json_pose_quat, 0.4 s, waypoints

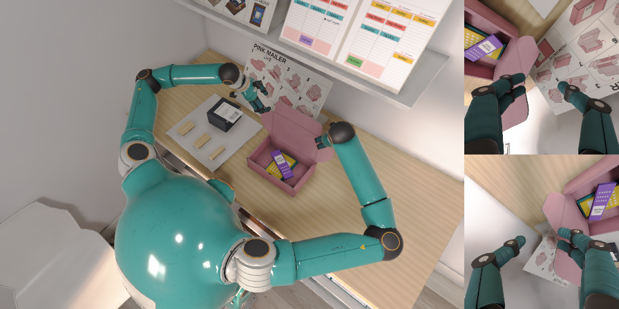R 574 -147 254, 48 25 -84, -76 60 -25, 50, tips 0 -34 145, 12 33 147, -12 33 147. L 573 153 254, 49 -26 -83, 75 62 25, 52, tips 0 35 146, 12 -34 147, -12 -34 147. Base. Camera -91 -382 1190, 35 42 -84, 66 -74 -9
{"right": {"position": [0.574, -0.147, 0.254], "rotation": [0.281, -0.446, 0.850, 0.002], "gripper": 0.050, "thumb": [0.000, -0.034, 0.145], "index": [0.012, 0.033, 0.147], "middle": [-0.012, 0.033, 0.147]}, "left": {"position": [0.573, 0.153, 0.254], "rotation": [0.290, 0.437, 0.852, -0.002], "gripper": 0.052, "thumb": [0.000, 0.035, 0.146], "index": [0.012, -0.034, 0.147], "middle": [-0.012, -0.034, 0.147]}, "base": [0.000, 0.000, 0.000]}

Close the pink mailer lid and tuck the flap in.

{"right": {"position": [0.576, -0.139, 0.204], "rotation": [0.289, -0.441, 0.850, 0.003], "gripper": 0.051, "thumb": [0.000, -0.035, 0.145]}, "left": {"position": [0.571, 0.146, 0.203], "rotation": [0.292, 0.431, 0.854, -0.004]}}
